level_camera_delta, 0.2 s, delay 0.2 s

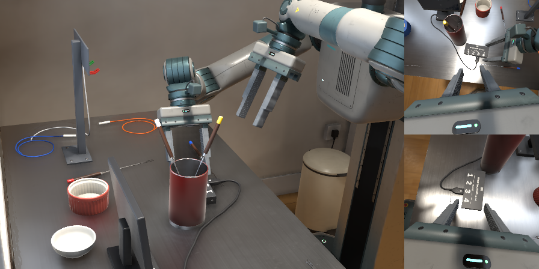R 4 632 1109, 16 84 -52, -96 0 -28, 76. L 138 468 1094, -35 91 -23, -58 -2 81, 50. Camera 650, 2 43 90, 100 -5 0

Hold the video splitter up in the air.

R498479514500500500506 L500500500500500500500
